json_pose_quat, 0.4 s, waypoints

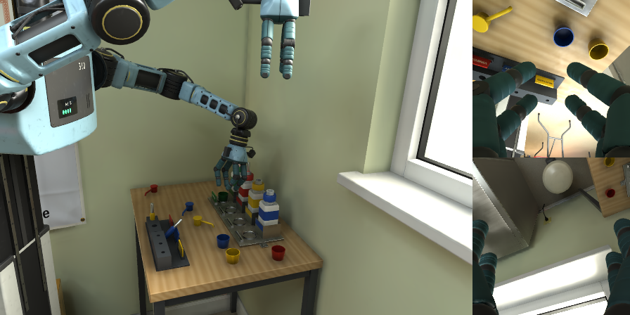R 576 -114 601, 0 0 -100, 0 100 0, 112, tips 19 -66 131, 19 66 131, -19 66 131, -19 -66 131. L 461 276 203, -19 -21 -96, 74 -67 0, 27, tips 18 22 131, 19 -22 131, -19 -22 131, -19 22 131. Base. Camera 553 -787 642, -6 95 -31, 100 7 4
{"right": {"position": [0.576, -0.114, 0.601], "rotation": [0.001, 0.000, -1.000, 0.001], "gripper": 0.112, "thumb": [0.019, -0.066, 0.131], "index": [0.019, 0.066, 0.131], "middle": [-0.019, 0.066, 0.131], "ring": [-0.019, -0.066, 0.131]}, "left": {"position": [0.461, 0.276, 0.203], "rotation": [0.058, 0.903, 0.404, -0.132], "gripper": 0.027, "thumb": [0.018, 0.022, 0.131], "index": [0.019, -0.022, 0.131], "middle": [-0.019, -0.022, 0.131], "ring": [-0.019, 0.022, 0.131]}, "base": [0.000, 0.000, 0.000]}

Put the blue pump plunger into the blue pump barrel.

{"right": {"position": [0.577, -0.114, 0.601]}, "left": {"position": [0.336, 0.253, 0.150], "rotation": [0.038, 0.950, 0.136, -0.280]}}
